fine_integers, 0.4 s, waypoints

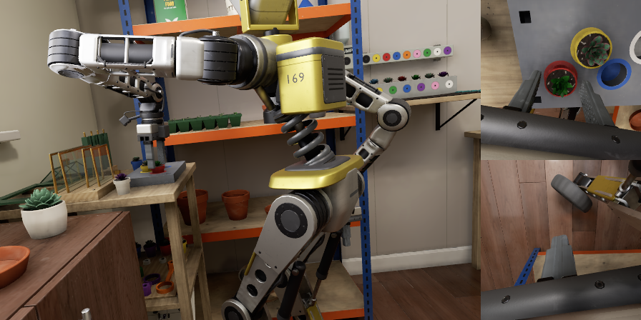R -24 -271 528, -9 11 -99, 64 77 3, 0. L 387 161 888, 5 2 -100, 41 -91 0, 54. Base. Camera -428 761 1033, 62 -77 -17, -78 -61 -10
-2426,-27097,52815,-10192,-28429,-1178,0,38716,16135,88839,-30574,-6558,-841,5417,0,0,0

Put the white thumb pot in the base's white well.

-2432,-27101,52806,-10192,-28431,-1184,27,38158,20561,93339,-30642,-6562,-568,5614,0,-3,-2
